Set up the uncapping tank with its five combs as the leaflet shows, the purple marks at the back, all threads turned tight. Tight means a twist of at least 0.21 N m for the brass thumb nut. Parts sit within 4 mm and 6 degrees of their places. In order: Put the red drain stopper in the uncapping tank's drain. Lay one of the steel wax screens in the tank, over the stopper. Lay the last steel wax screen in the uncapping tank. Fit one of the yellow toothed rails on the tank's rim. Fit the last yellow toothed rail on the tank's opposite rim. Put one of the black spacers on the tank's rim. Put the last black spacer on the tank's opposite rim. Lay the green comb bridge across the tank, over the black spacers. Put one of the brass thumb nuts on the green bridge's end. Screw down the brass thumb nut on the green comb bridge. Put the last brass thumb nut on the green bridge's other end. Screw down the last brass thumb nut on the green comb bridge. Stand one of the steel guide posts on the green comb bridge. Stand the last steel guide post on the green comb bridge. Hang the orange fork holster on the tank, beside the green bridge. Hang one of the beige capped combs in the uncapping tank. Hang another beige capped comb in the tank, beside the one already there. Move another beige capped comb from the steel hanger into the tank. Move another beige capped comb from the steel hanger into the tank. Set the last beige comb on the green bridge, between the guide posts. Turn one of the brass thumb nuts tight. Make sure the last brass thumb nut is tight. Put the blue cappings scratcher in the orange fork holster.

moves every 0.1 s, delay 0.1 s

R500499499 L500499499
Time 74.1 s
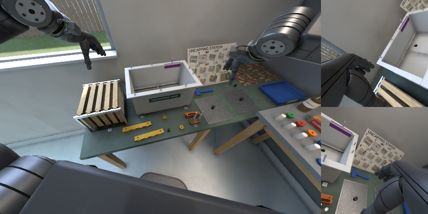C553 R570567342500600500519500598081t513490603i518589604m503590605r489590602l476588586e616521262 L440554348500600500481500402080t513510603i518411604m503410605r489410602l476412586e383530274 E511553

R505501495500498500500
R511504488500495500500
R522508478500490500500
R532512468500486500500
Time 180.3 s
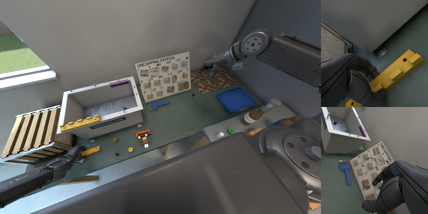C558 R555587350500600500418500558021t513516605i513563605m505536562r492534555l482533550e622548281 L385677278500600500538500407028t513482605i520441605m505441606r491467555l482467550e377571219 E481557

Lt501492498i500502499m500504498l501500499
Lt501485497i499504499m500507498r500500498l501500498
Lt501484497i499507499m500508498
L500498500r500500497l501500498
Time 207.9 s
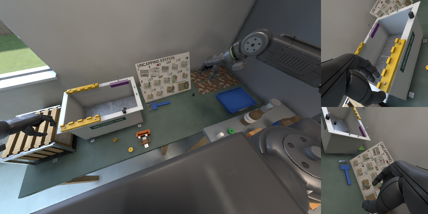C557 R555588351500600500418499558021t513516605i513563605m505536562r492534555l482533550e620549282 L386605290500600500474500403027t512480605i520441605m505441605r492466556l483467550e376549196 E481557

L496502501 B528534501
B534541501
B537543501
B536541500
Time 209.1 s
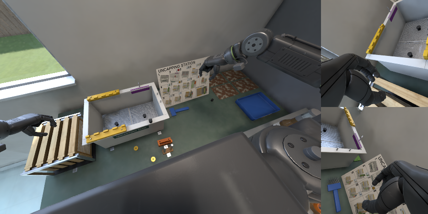C557 R555588350499600500418499558021t513516605i513563605m505536562r492534555l482533550e621549282 L386605290500600500474500403027t512480605i520441605m505441605r492466556l483467550e377549195 E481557

hold
hold
hold
hold
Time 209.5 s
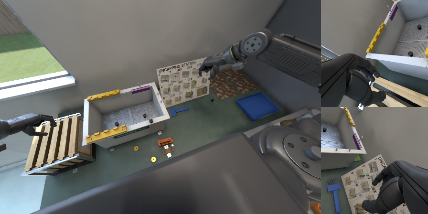C558 R555588350500600500418500558021t513516605i513563605m505536562r492534555l482533550e623548281 L387605290500600500474500403027t512480605i520441605m505441605r492466556l483467550e379548195 E481557

hold
hold
hold
Rt500499500i500502500m500500501
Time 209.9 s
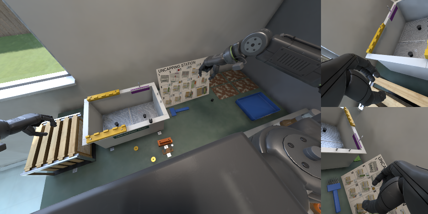C558 R555588350500600500418500558021t513516605i513563605m505536562r492534555l482533550e622548281 L387605290500600500474500403027t512480605i520441605m505441605r492466556l483467550e378549195 E481557

Rt500493501i501509501m499501511
Rt500484501i502517501m499510529
Rt500478499i504521499m499536539
Rt500480497i503516498m500547529
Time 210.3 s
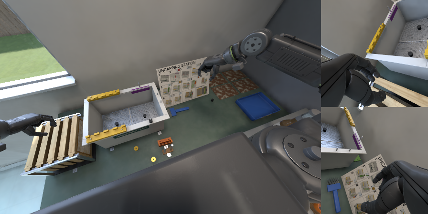C557 R555588350500600500418500558041t512505606i514576607m504540584r492534555l482533550e622548281 L387605290500600500474500403027t512480605i520441605m505441605r492466556l483467550e378548195 E481557

Rt500488498i505509498m501542513
Ri504504499m501523502
hold
Ri501499500m500501499
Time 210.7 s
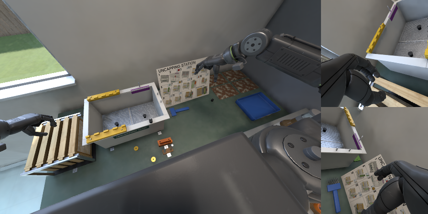C558 R555588350500600500418500558081t512490603i519588605m505588606r492534555l482533550e622548281 L387605290500600500474500403027t512480605i520441605m505441605r492466556l483467550e378549195 E481557

R503504501500502500500t500505501i500493500m500493499
R508510503500506500500t500511501i500488500m500488500
R515520507500511500500t500515501m500487500
R521529511500516500500t500513500i500490499m500488500
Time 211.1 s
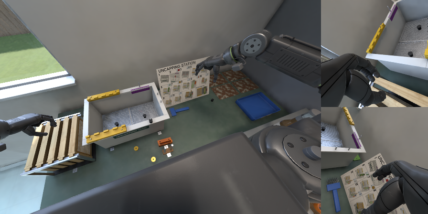C558 R557590351500600500421500561069t513497604i520578605m505580605r492534555l482533550e623549280 L387605290500600500474500403027t512480605i520441605m505441605r492466556l483467550e378549195 E481557

R526535514500519500500t500512500i500488500m500488500
R529538515500521500500t500513500i500487500m500488500
R529539515501521500500t500504500i500498500m500499500
R529539515501522500500t501508499i500497500m500498499r500500499l500501499
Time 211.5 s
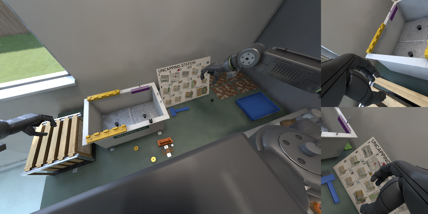C557 R566603357500600499437500578039t512513605i520564605m505565605r492534555l482533550e623549279 L387605290500600500474500403027t512480605i520441605m505441605r492466556l483467550e378549195 E481557

R529539516501522500500t500502500i500497500m500496500r500500501l501500500
R529539516501522500500t500503500m500496500r500500501
R529539516500521499500t500499500i500500501m500501500l500500501
R529540516500521499500t500507499i500498500m500499500r500500499l500500499
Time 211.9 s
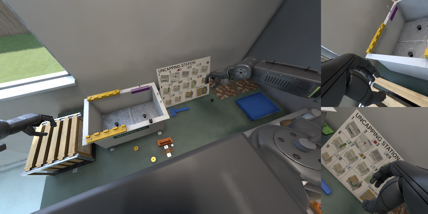C557 R576617363499600500460500592033t513516604i520562605m505562605r492534556l483533550e622550281 L387605290500600500474500403027t512480605i520441605m505441605r492466556l483467550e378549195 E481557

R528539516500522499500t500501500i500499500r499500500l500501500
R528539516501522500500t500504500i500497500m500497500r500500499l500500499
R529539516501522500500t500498500i501500500r500500501l500500501
R529539516501522500500t500498500i500501500
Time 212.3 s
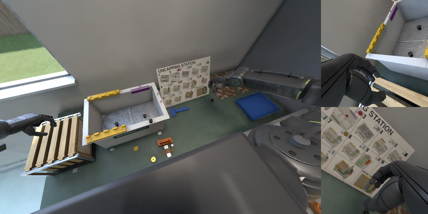C558 R586631369500600500486500599029t513520604i520560605m505561605r492534555l482533549e620553287 L387605290500600500474500403027t512480605i520441605m505441605r492466556l483467550e378548195 E481557

R529539516500522499500i500501500
R528539516500522499500
R528540516501522499500
R528540516501522500500e480520526
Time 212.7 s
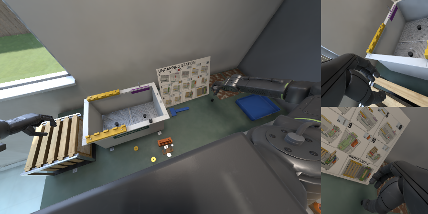C558 R596646374500600499512501599031t513517604i520561605m505561605r492534556l482533550e615560295 L387605290500600500474500403027t512480605i520441605m505441605r492466556l483467550e378548195 E481557

R528539516501521500500
R527537517501521499500r500500499
R521534512500517499500
R513528507
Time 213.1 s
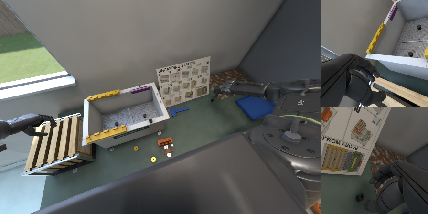C558 R606660380499600500537500593031t513517604i520561605m505561605r492534556l482533550e607568303 L387605290500600500474500403027t512480605i520441605m505441605r492466556l483467550e378548194 E481557

R506518503
R501509501501502499500
R500502499
hold
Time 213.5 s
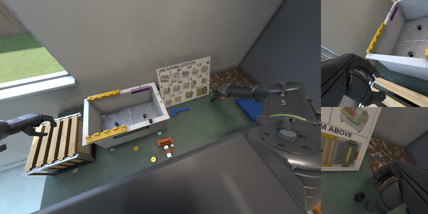C558 R608667382500600500543500590031t513517604i520561605m505561605r492534555l482533550e604572305 L387605290500600500474500403027t512480605i520441605m505441605r492466556l483467550e378548194 E481557

hold
R500500500
R500505500
R500511499500499500500
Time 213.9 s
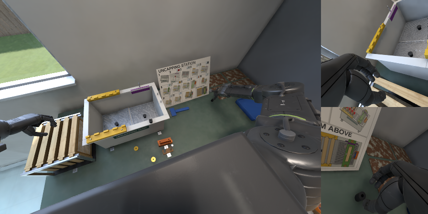C558 R608667382500600500543500590031t513517604i520561605m505561605r492534555l482533550e603572305 L387605290500600500474500403027t512480605i520441605m505441605r492466556l483467550e378548194 E481557

R500517499
R500520499
R499520500
R499516500
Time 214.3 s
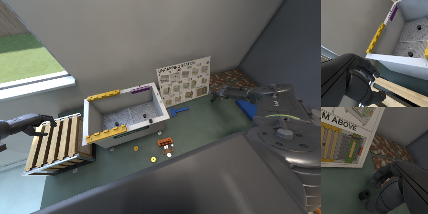C558 R608673382500600500543500590031t513517604i520561605m505561605r492534555l482533550e599578307 L387605290500600500474500403027t512480605i520441605m505441605r492466556l483467550e378548194 E481557

R500509499
R500504499
hold
hold
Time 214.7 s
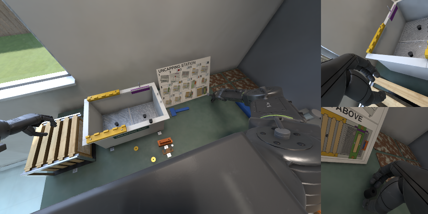C558 R608677382500600500543500590031t513517604i520561605m505561605r492534555l482533550e597580307 L387605290500600500474500403027t512480605i520441605m505441605r492466556l483467550e378548194 E481557

R500499499
Rt500504500i500495500m500496500
hold
Rt500504500i500494500m500496500
Rt500503501i500494500m500496501
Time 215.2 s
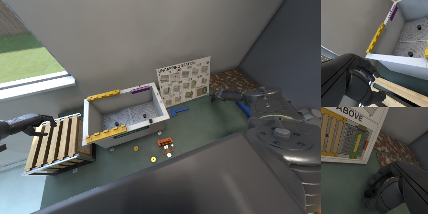C558 R608677382500600500543500590024t513521604i520557605m505557605r492534555l482533550e597580307 L387605290500600500474500403027t512480605i520441605m505441605r492466556l483467550e378548194 E481557

Rt500503501i500494500m500496501
Rt500504500i500494500m500495500
Rt500506500i500494500m500494500
Rt500506500i500494500m500494500
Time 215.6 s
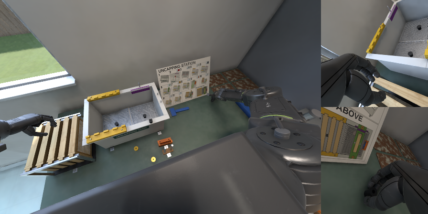C558 R608677382500600500543500590015t513524605i520550606m505552606r492534555l482533550e597580307 L387605290500600500474500403027t512480605i520441605m505441605r492466556l483467550e378548194 E481557

Rt500501500i500499500m500497500
Rt500507498i499496498m500497498l500500499
Rt501513495i498494497m500495496r500500498l500500498
Ri499495498m500496497l501500498
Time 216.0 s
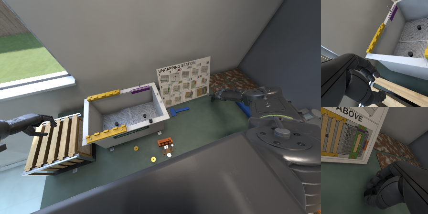C558 R608677382500600500543500590011t513525605i520547606m505550606r492534555l482533550e597580307 L387605290500600500474500403027t512480605i520441605m505441605r492466556l483467550e378548194 E481557

R500496499r500500497l501500498
R500490499t501511497m500494498l501500498
R500484499r500500498
R500482499t500510497r500500498l500500498
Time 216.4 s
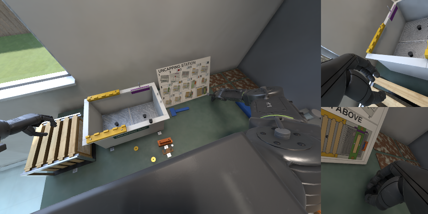C558 R608675382500600500543500590010t513527604i520547605m505551605r492534552l483533547e599578307 L387605290500600500474500403027t512480605i520441605m505441605r492466556l483467550e378548194 E481557

R500486499
R500491499r500500498l500500498
hold
Rt501511497i498495498m500493497r500501498l500501498
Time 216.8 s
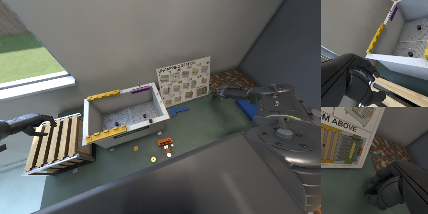C558 R608670382500600500543500590010t513527604i520547605m505551606r492533550l482533545e602575306 L387605290500600500474500403027t512480605i520441605m505441605r492466556l483467550e378548194 E481557

hold
hold
R494494498501499500500r499501499l500501499
R486487496501497500500t501510497
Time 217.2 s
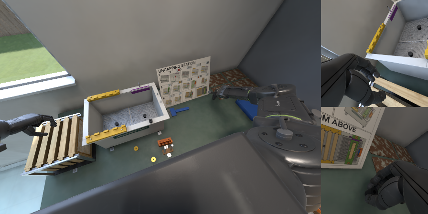C558 R608670382500600500543500590010t513527604i520547605m505551605r492534548l482534544e602575306 L387605290500600500474500403027t512480605i520441605m505441605r492466556l483467550e378548194 E481557

R473478493500495500500
R464470490500494500500
R456464489500492500500t501512497r500501499e515477492
R453461489500491500500t502513496i499495498m500492496e513479492
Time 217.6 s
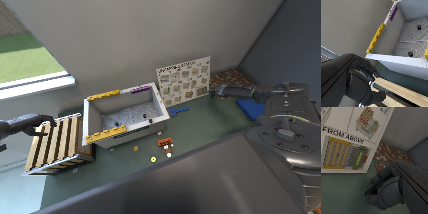C558 R598662380501600501537499593010t513527604i520547605m505551605r491535548l482535543e607568302 L387605290500600500474500403027t512480605i520441605m505441605r492466556l483467550e378548194 E481557

R451461488500491501500t502515495i499494498e510481494
R451461488500491501500
R451461488500491501500m499492496
R452460488500491500500t501514495
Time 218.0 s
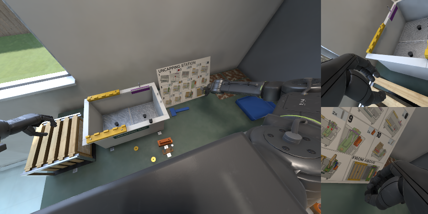C558 R581648376501600501527499596009t513527604i520547605m506551605r491536547l482535543e611562300 L387605290500600500474500403027t512480605i520441605m505441605r492466556l483467550e378548195 E481557

R451460488500491500500
R452460488500491500500
R452461488500491500500
R451461489500491500500
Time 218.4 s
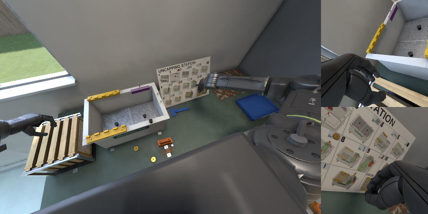C558 R564634372501600502516498599009t513527604i520547605m505551605r491536547l482535543e611560301 L387605290500600500474500403027t512480605i520441605m505441605r492466556l483467550e378548195 E481557

R450463489500491500500
R448466489500491500500e486496518
R446470489500491500500e481497522
R444474490501491500500e475498526
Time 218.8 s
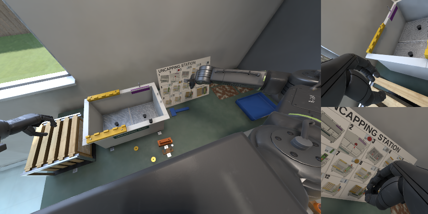C558 R545621368501600503505497600009t513527604i520547605m505551605r491536547l482535543e607558307 L387605290500600500474500403027t512480605i520441605m505441605r492466556l483467550e378549195 E481557

R442479491501491500500
R440485491500491500500
R439490492500491500500
R438494492500491500500e457499530
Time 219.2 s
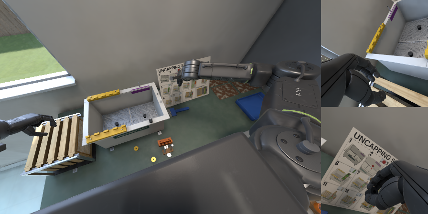C558 R524614365501600503494497600009t513527604i520547605m505551605r491536547l482535543e595559317 L387605290500600500474500403027t512480605i520441605m505441605r492466556l483467550e378548194 E481557

R438496493501491501500e454490529
R438497493501491501500e449480528
R438497496501491500500e445480525
R439496499500491500500e446487520
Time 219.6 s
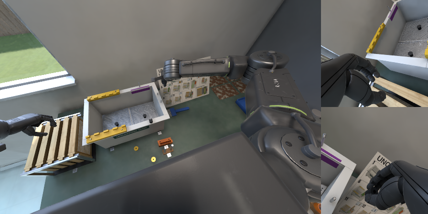C558 R502613362501600504483496598009t513527604i520547605m505551605r491536547l482535543e577554327 L387605290500600500474500403027t512480605i520441605m505441605r492466556l483467550e379548194 E481557

R440492505501491500500e448493515
R442488509501491500500e448496511
R446486513501492501500e450496508
R452487515501493501500 Le500501501
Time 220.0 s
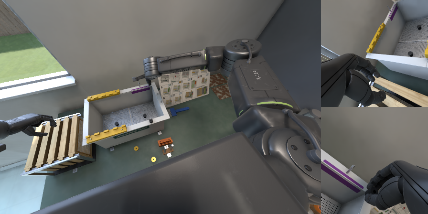C558 R480610364501600505472496596009t513527604i520547605m505551605r491536547l482535543e559552331 L387605289500600500474500403027t512480605i520441605m505441605r492466556l483467550e379549194 E481557

R467496512500495501500
R483506507t500513496m500491496
R496509502
hold
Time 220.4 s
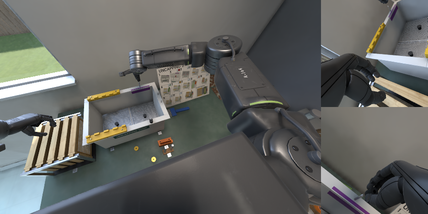C558 R469610368501600504467496594009t513527604i520547605m505551605r491536547l482535543e550552331 L387605289500600500474500403027t512480605i520441605m505441605r492466556l483467550e379548194 E481557

hold
hold
R501500499501500500500
hold
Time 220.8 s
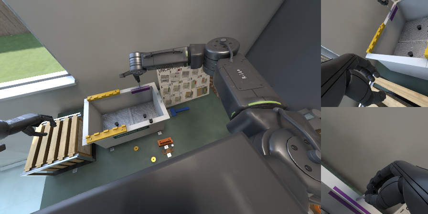C558 R468610368500600504467496594009t512527604i520546605m505551605r491536547l482535543e550552331 L387605289500600500474500403027t512480605i520441605m505441605r492466556l483467550e379548194 E481557

hold
hold
R502499500500499500500
R501499500
R501501500t501514495i499496498
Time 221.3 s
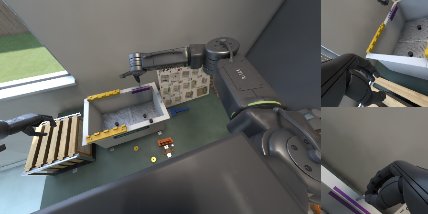C558 R468610368501600505466495594009t512527604i520546605m505551605r491536547l482535543e550552331 L387605289500600500474500403027t512480605i520441605m505441605r492466556l483467550e379548194 E481557

R501504499
R501506499
R501507499
R502506499
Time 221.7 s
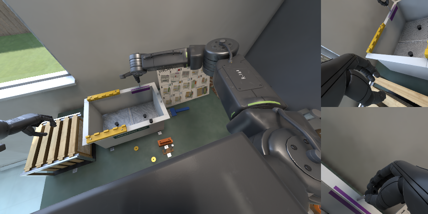C558 R468612368501600505466495594009t513527604i520547605m505551605r491536547l482535543e550553331 L387605289500600500474500403027t512480605i520441605m505441605r492466556l483467550e379548194 E481557

R502506499
R502506500
R501506500
R501506500
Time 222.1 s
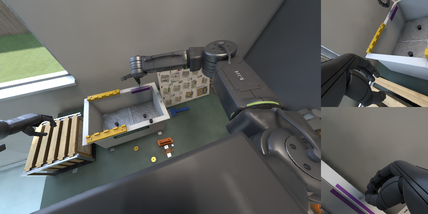C558 R468615368501600505466495594009t513527604i520547605m505551605r491536547l482535543e550555331 L387605289500600500474500403027t512480605i520441605m505441605r492466556l483467550e379548194 E481557

R501506499
R501506499
R501506499
R502506499
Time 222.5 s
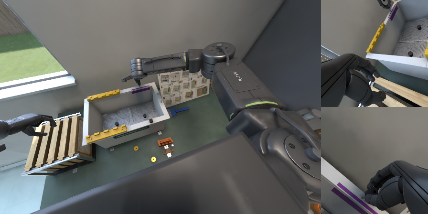C558 R468617368501600505466496594009t513527604i520547605m505551605r491536547l482535543e549556331 L387605289500600500474500403027t512480605i520441605m505441605r492466556l483467550e379548194 E481557

R502506499
R502506499
R501506500
R501506499
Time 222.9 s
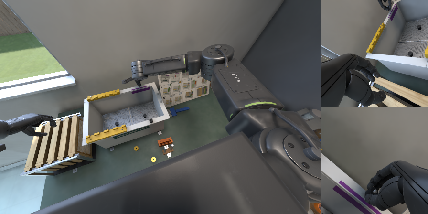C558 R468619368501600505466495594009t513527604i520547605m505551605r491536547l482535543e549558331 L387605289500600500474500403027t512480605i520441605m505441605r492466556l483467550e379548194 E481557

R501506499
R501506499
R501506500
hold
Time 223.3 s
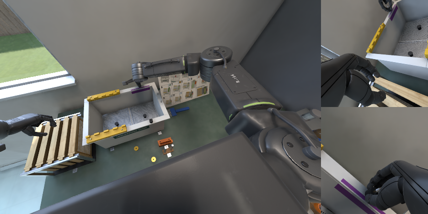C558 R468622368501600505466496594009t513527604i520547605m505551605r491536547l482535543e549559331 L387605289500600500474500403027t512480605i520441605m505441605r492466556l483467550e379548194 E481557

hold
R502501499
hold
hold
Rt501510497i500497499m499493497
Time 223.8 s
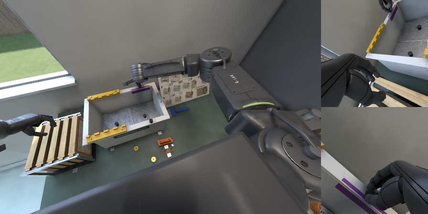C558 R468622369501600505466495594009t513527604i520547605m505551605r491536547l482535543e549559331 L387605290500600500474500403027t512480605i520441605m505441605r492466556l483467550e379548194 E481557

Rt500503499i500499500m500497499
Rt500499500i500501500m500501500
Rt500499500
Rt500498500i500502500m500502500
Rt500498500i500503500m500502500
Rt500494500i500508500m500506500r500499501l500500501
